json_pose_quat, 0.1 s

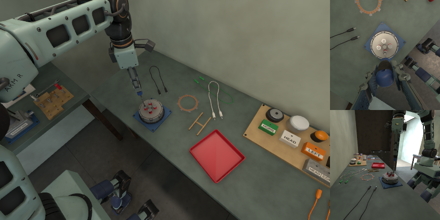R 519 132 251, -2 2 -100, -57 -82 0, 31. Base. Camera 316 -253 689, 35 41 -84, 66 -75 -9
{"arm": {"position": [0.519, 0.132, 0.251], "rotation": [0.006, -0.954, 0.301, 0.011], "gripper": 0.031}, "base": [0.000, 0.000, 0.000]}

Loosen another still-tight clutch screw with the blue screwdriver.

{"arm": {"position": [0.518, 0.132, 0.249], "rotation": [0.003, -0.999, 0.048, 0.012], "gripper": 0.001}}
